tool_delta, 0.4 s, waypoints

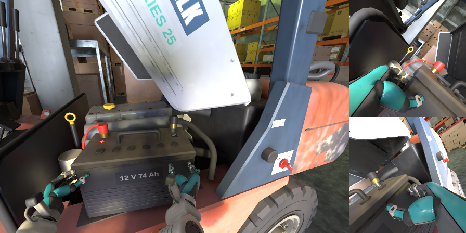R 10 246 296, -48 7 88, 88 0 48, 46, tips 25 10 81, 12 66 83, 1 66 82, -8 70 80, -19 68 68. L -231 247 278, 47 -8 88, 88 -1 -47, 31, tips 12 -9 82, 13 -49 82, 2 -51 82, -9 -50 80, -18 -46 72. Head -20 20. Camera 395, 0 33 94, 100 0 0

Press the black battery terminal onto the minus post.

R498499502500499500502t500500500i501502500m501503501r500500500l500501499 L497495504500500499486t500487499i500503500m501503500r501501500l500500500 E500500
